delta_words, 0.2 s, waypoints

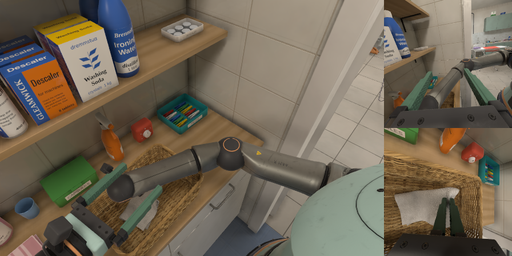R -169 708 426, 3 81 59, 61 -48 63, 7. L -107 411 245, 54 7 84, 84 4 -55, 80. Camera 1725, 0 73 68, 100 1 0

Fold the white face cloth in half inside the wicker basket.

R up 1 near 1 tipaway 1 tipright 1 close 1 L right 0
